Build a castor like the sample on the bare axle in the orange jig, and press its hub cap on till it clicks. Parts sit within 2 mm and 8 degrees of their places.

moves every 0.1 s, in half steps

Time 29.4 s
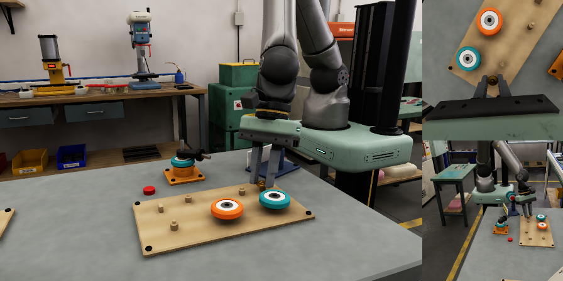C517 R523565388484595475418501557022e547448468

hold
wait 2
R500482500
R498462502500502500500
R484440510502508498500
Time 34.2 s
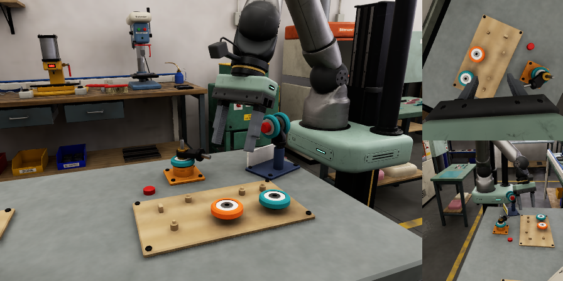C517 R510545384477593473424500565065e549444474

R574534435491486507500
R569540438491486507500
R559544449493490505500
R538540466496494501500
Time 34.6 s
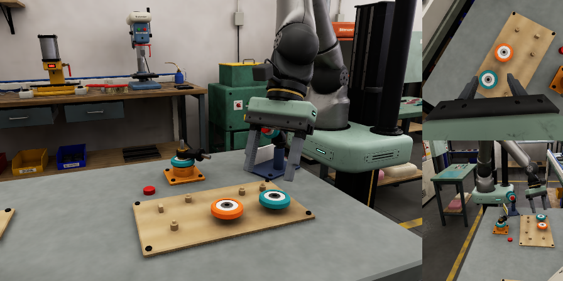C517 R524554371476591466419500558065e553447463

R519530483
R505516495
hold
hold
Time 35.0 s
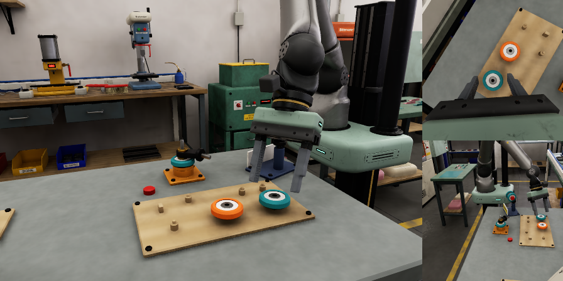C517 R525557370476591466418500558065e553449460

R500518500
R502534500
R502534500
R500524502
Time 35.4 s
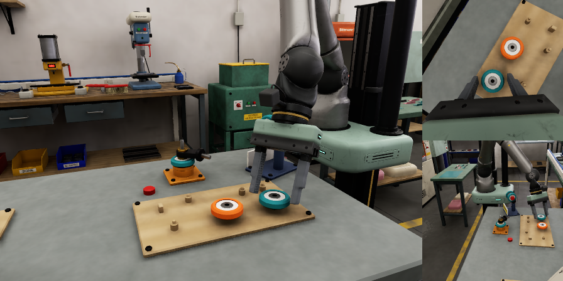C517 R525563370476591466418500558065e552451457

R500512500
hold
hold
R500500500500500500478
hold
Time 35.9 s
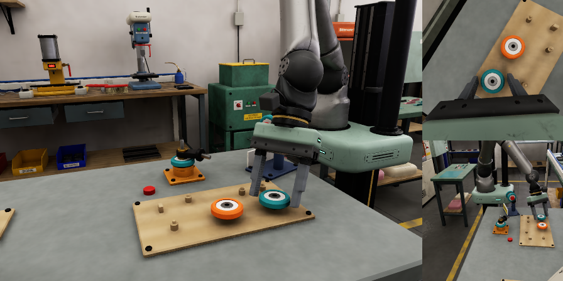C517 R525564370476591465418500558061e552451456

hold
hold
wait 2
R498482500
R495462503500502500500
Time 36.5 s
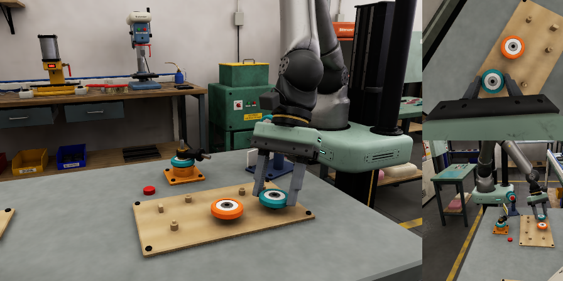C517 R525562370476591466419500558053e552450459

R479436519500506500500
R460420536500512500500
R438428557500516500500
R424446568500518500500
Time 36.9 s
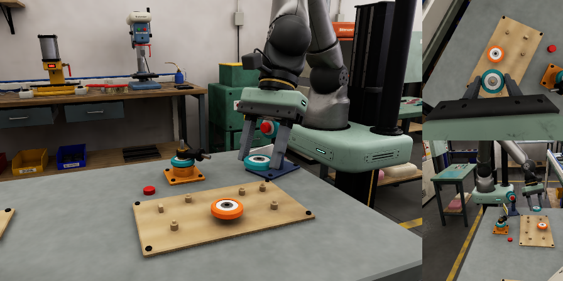C517 R517548377473591468423500564053e553444469

R412464577500520500500
R407476582500522500500
R407488584500520500500
R409496582500518500500
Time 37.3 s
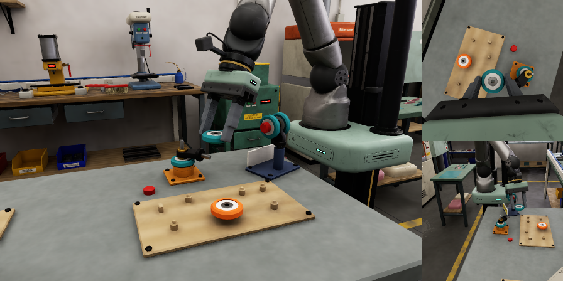C517 R497542396468591472434501575053e552441480

R417504575502516500500
R428510565502512500500e485504518
R450514544500506500500
R472514524
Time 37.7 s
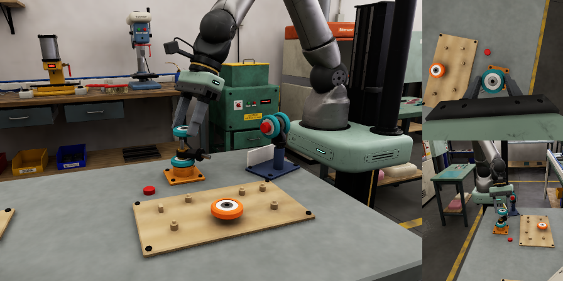C517 R482544410467591475441501581053e548442485

R488508510
R497502504
hold
hold
R500504500
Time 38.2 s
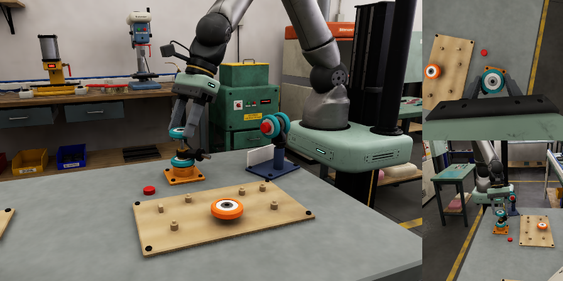C517 R481545411466591475441500581053e548442486

R500508500498502500500
R500512498
R502514498
R502520500
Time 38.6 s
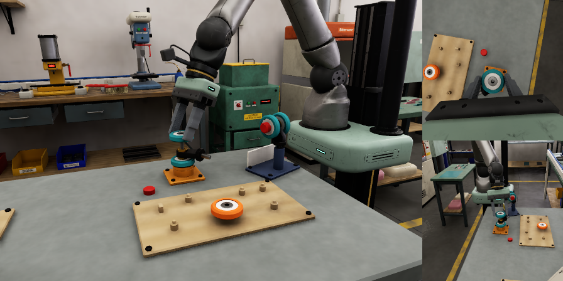C517 R481547411466591474442501581053e547443485

R500524500
R500522500
R500518500
hold
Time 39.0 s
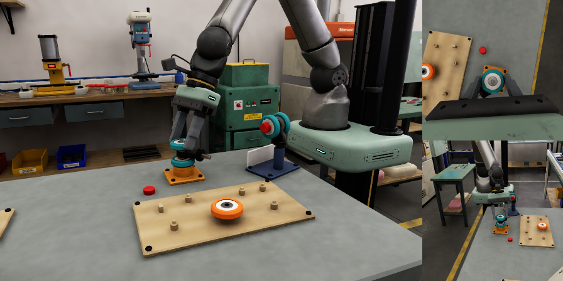C517 R481552411466591474442501581053e545444483

hold
R500500500
hold
R500500500500500500511
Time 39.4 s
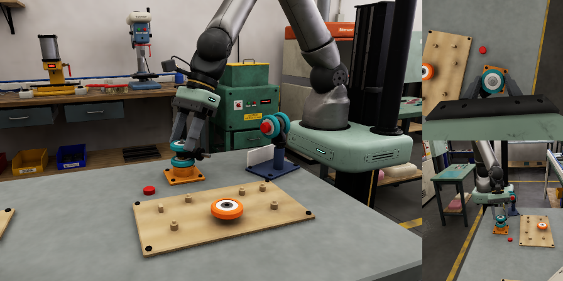C517 R481552411466591474442501581053e545444483

hold
hold
hold
R500498500
R498484500
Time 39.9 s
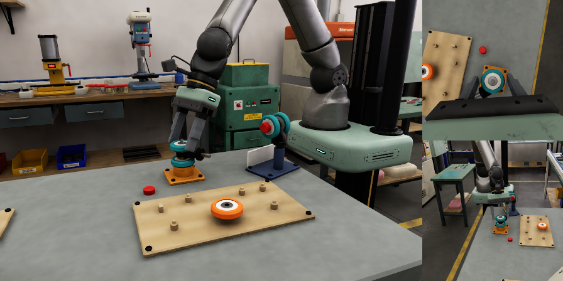C517 R481552411466591474442501581064e545444483

R495472493500498502500
R480476472500494502500
R462488449500492500500
R450512435500490500500
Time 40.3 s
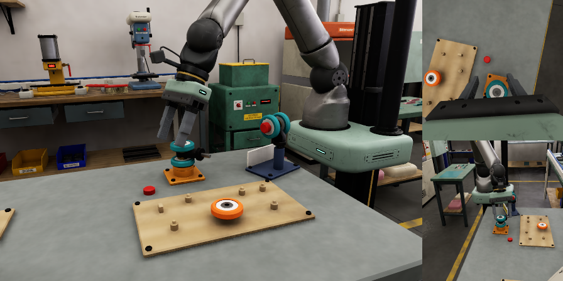C517 R475548404467590473438501579064e542446483

R451532431500488502471
R456550438500488502500
R463556451500492502500
R479548470500496502500
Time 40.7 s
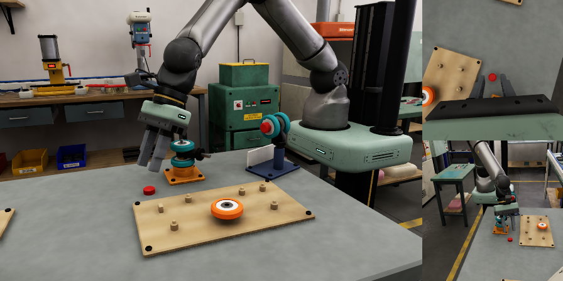C517 R466559392468590471433500574035e529459474

R492532488
R498516498
hold
hold
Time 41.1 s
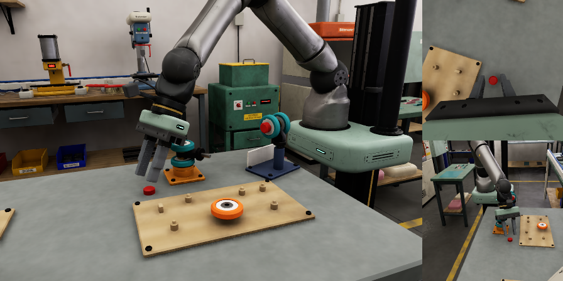C517 R465562391468590471432500574035e528462472

hold
R500516500
R500534500
R500534500
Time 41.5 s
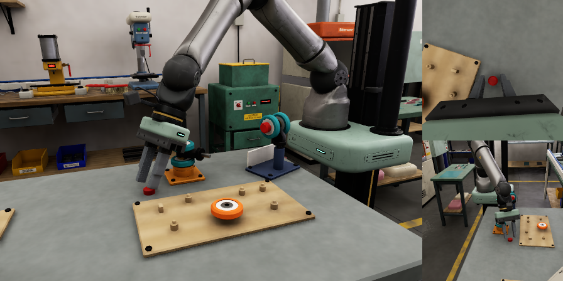C517 R465567391468590470432500574035e527464470

R500524500
hold
R500512502500500500478
hold
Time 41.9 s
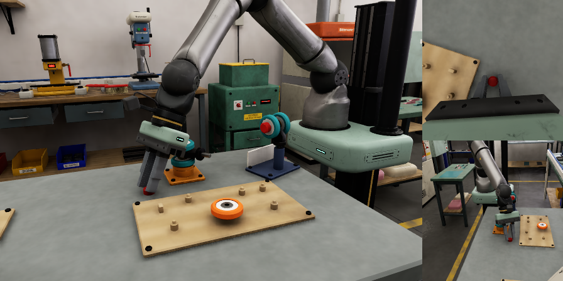C517 R465568391468590471432500573022e526465470

hold
hold
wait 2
R500500500500500500500
hold
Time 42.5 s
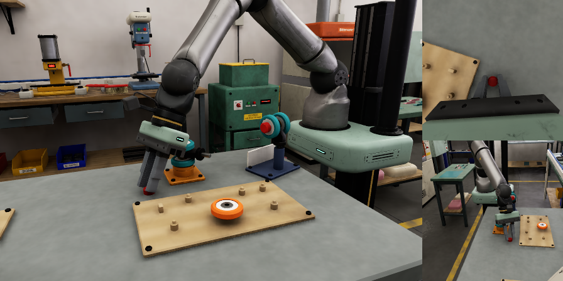C517 R465568391468591472432499573022e526465470

hold
hold
R500500500500500500513
hold
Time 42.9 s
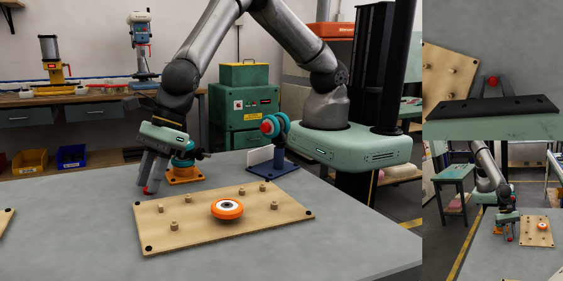C517 R465568391469591472432499573035e526465470

hold
hold
hold
R500492500498500502500
R500478500
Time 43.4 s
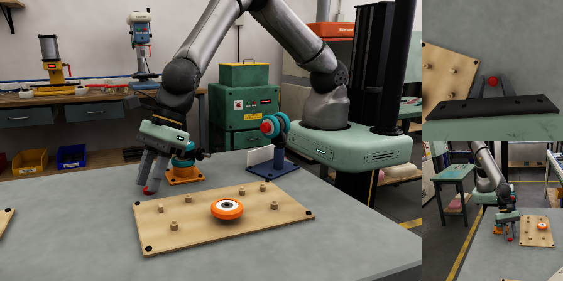C517 R465567391468590471432500573035e526464470

R500470500
R500470500498500500500
R500480500
R500492502
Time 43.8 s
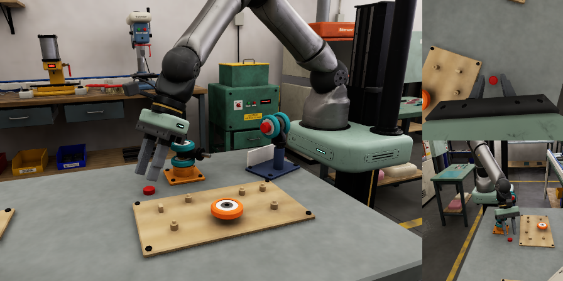C517 R465561391468590470432500573035e527462473

hold
R500500500
hold
R500514500
R500532500
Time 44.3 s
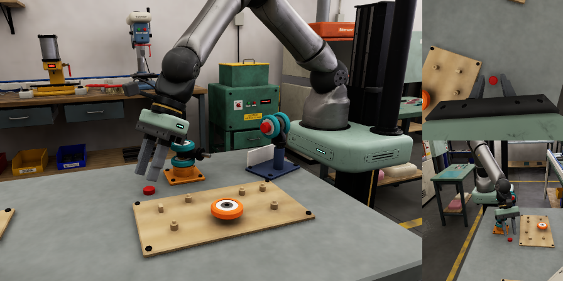C517 R465564391468590470432500573035e527463472

R500536500
R500528500
R500518502
R502512502500500500478
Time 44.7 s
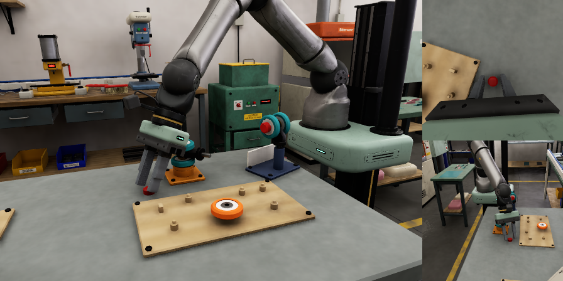C517 R465568391468590470432500573035e526465471

R500510502
hold
hold
hold
hold
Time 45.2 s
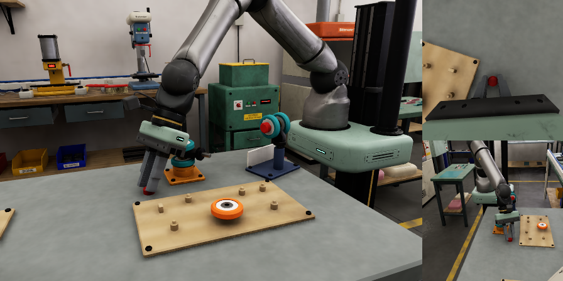C517 R465568391469590471432500573022e526465471

R500500500500500500500
hold
hold
hold
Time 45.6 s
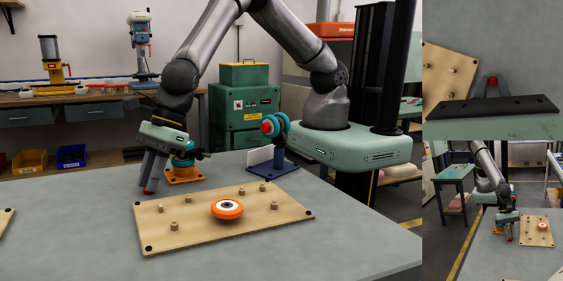C517 R465568391469591471432500573022e526465471

R500500500500500500513
hold
hold
hold
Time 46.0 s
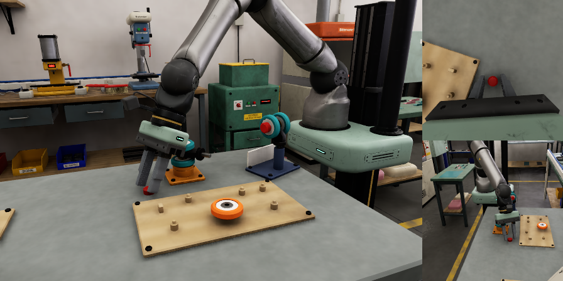C517 R465568391469591471432500573035e526465471

R500498500
R500488500498500502500
R500476500
R500470500498502502500
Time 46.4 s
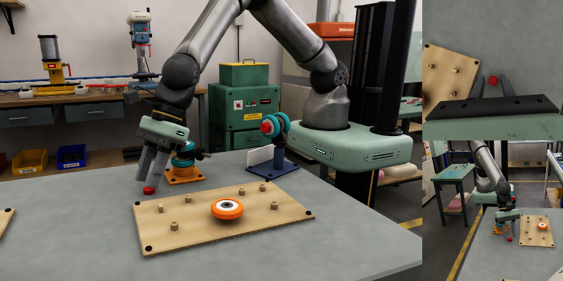C517 R465564391468590470432500573035e526464472

R500472500
R500482500500500500500
hold
hold
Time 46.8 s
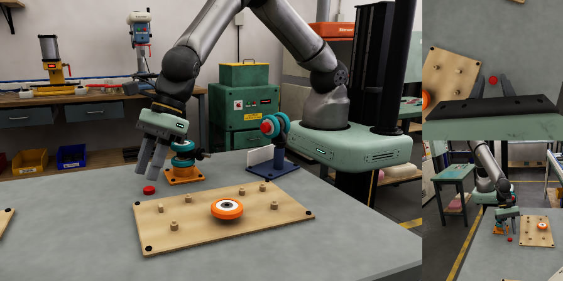C517 R465561391468590470432500574035e527462473

hold
R500520500
R500536500
R500536500
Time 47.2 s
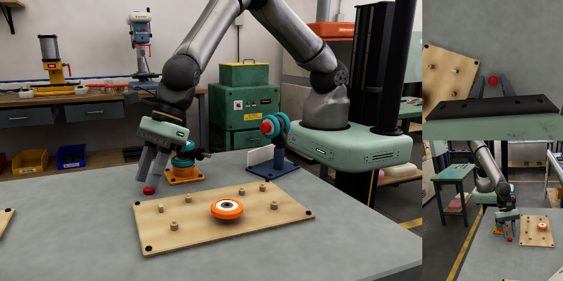C517 R465566391468590470432500573035e527463472

R500524500
R500514502
R502512502
R500508502498500502478
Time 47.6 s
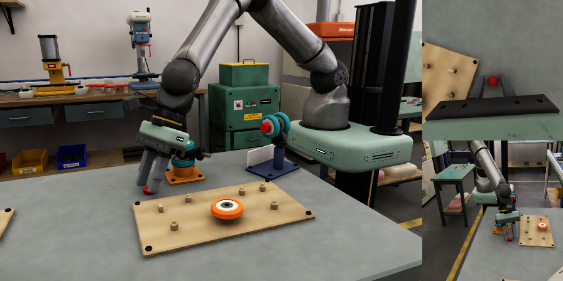C517 R465568391469590471432500573024e526465471

R500508500498500502500
hold
hold
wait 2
R500500500500500500500
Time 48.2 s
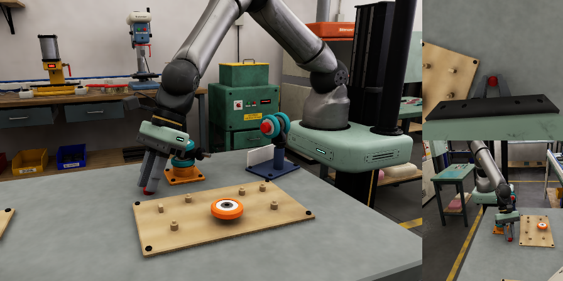C517 R465568391469590471432500573022e526465471

hold
hold
hold
R500500500500500500513
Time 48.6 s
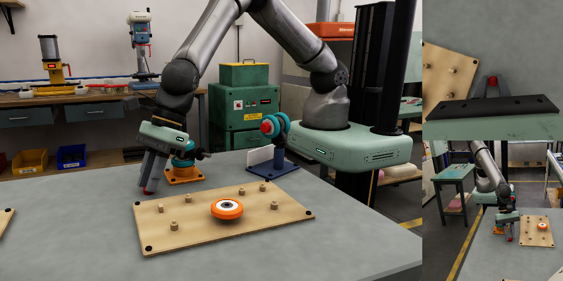C517 R465568391469591471432500573022e526465471

hold
hold
hold
hold
R500492500498500502500
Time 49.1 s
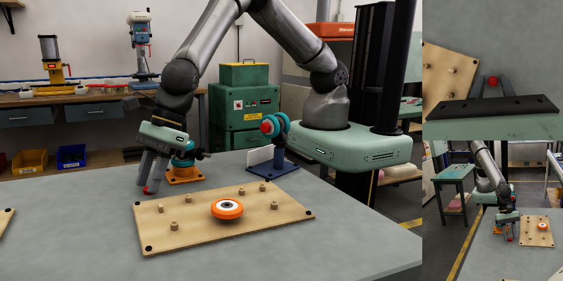C517 R465568391469591472432500573035e525465471

R500480500
R500470502498500502500
R500470500
R500478500
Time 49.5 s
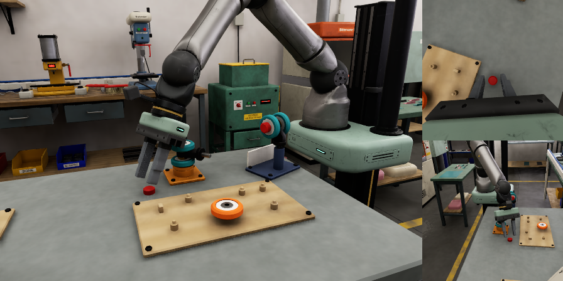C517 R465562391468590470432500573035e527462473

hold
hold
hold
R500520500
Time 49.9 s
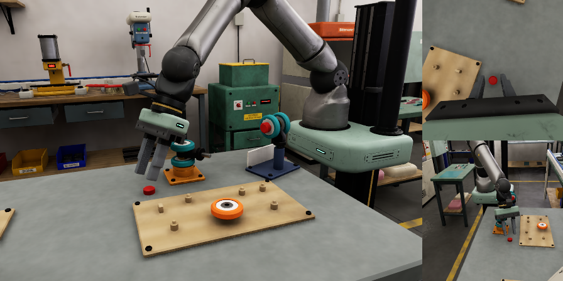C517 R465561391468590470432500573035e527462473

R500536500
R500536500
R500526500
hold
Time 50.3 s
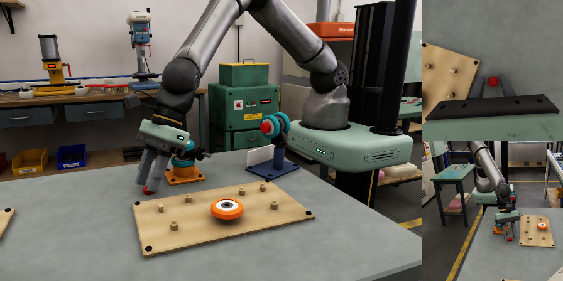C517 R465567391468590470432500573035e526465471

R502512502500500500478
hold
hold
hold
hold
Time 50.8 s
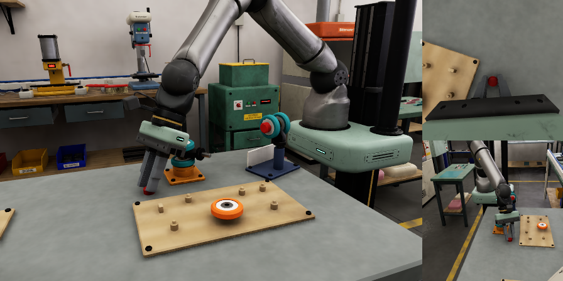C517 R465568391469590471432500573022e525465471

hold
R500500500500500500500
hold
hold
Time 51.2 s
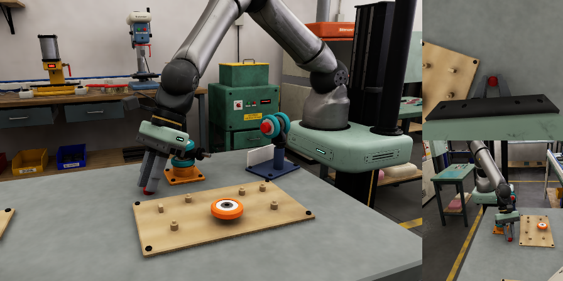C517 R465568391469591471432500573022e525465471

hold
R500500500500500500513
hold
hold
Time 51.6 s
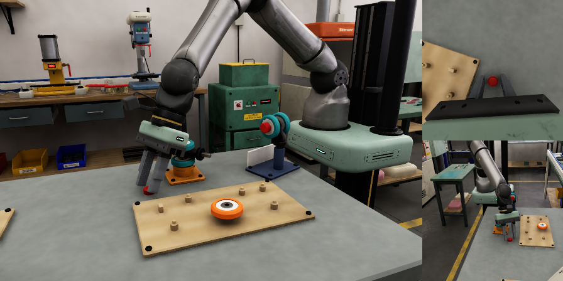C517 R465568391469591471432500573035e525465471

hold
hold
R500492500498502502500
R500480500
R500470500498500502500
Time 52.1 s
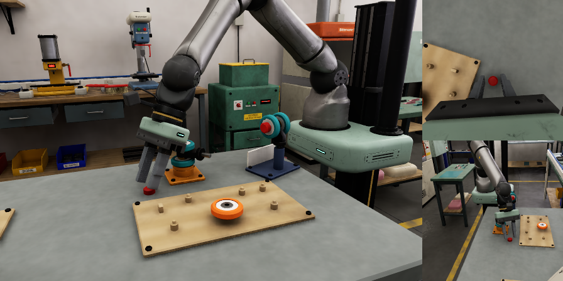C517 R465565391468590471432500573035e526464471

R498470502
R500480502
R500490500
R500498498
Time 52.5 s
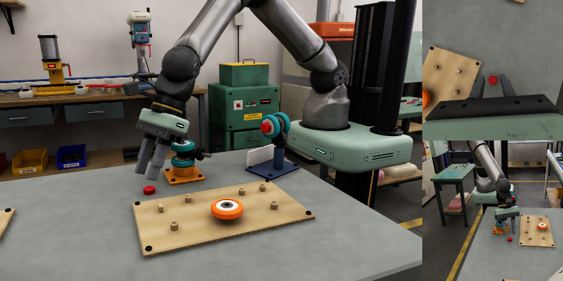C517 R465561391468590470432500573035e527462473

hold
hold
R500514500
R500532500
R500538500
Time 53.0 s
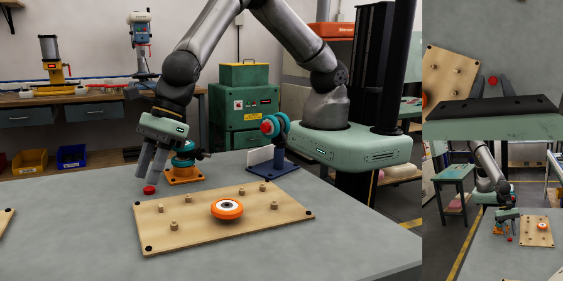C517 R465565391468590470432500573035e526463472

R500530502
R500516500
R502512502500500500478
hold
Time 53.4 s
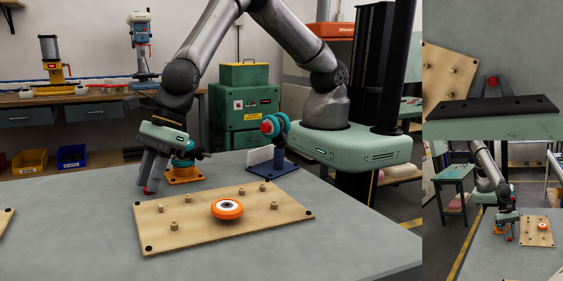C517 R465568391469590471432500573022e525465471

hold
hold
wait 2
R500500500500500500500
hold
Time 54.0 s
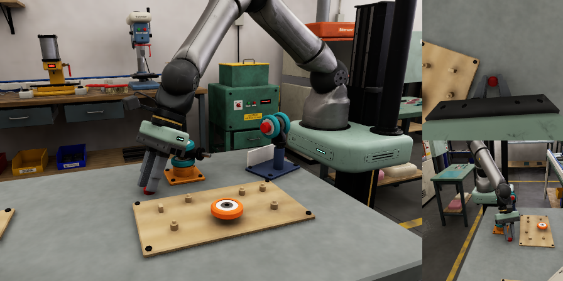C517 R465568391469591471432500573022e525465471

hold
hold
R500500500500500500513
hold
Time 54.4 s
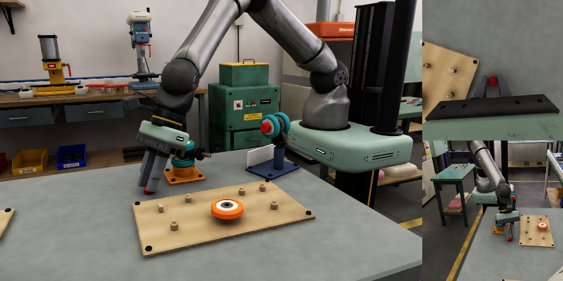C517 R465568391469591471432500573035e525465471

hold
hold
R500498500
R500488500498502502500
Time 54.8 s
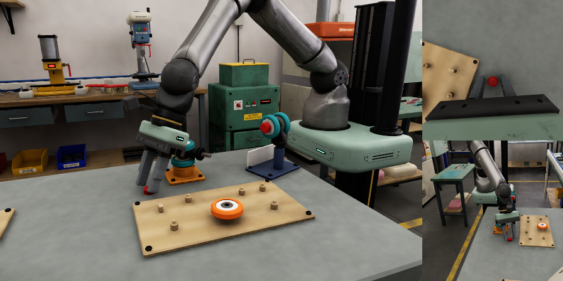C517 R465568391469591471432500573035e525465471

R500476502
R500470502498500502500
R500474500
R500484500
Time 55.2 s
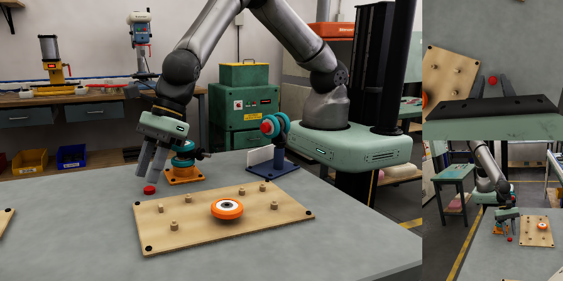C517 R465562391468590470432500573035e527462473

hold
hold
R500500498
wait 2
R500518500
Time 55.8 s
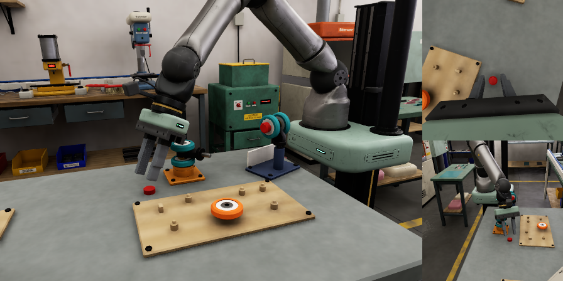C517 R465561391468590470432500573035e527462473

R500536502
R500538500
R500528500
R502518502
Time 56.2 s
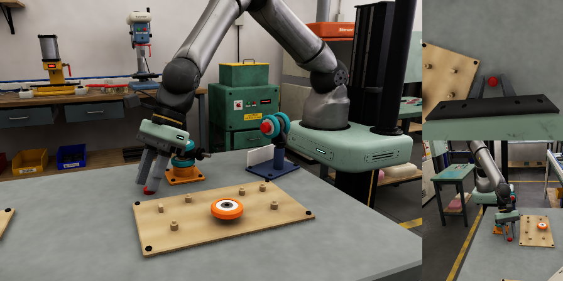C517 R465568391468590471432500573035e525465471

R502514502500500500478
hold
hold
hold
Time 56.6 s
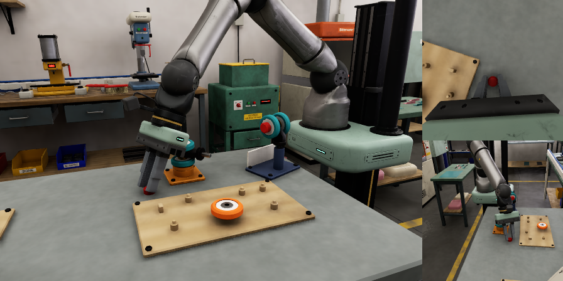C517 R465568391469591471432500573022e525465471

hold
hold
R500500500500500500500
hold
hold
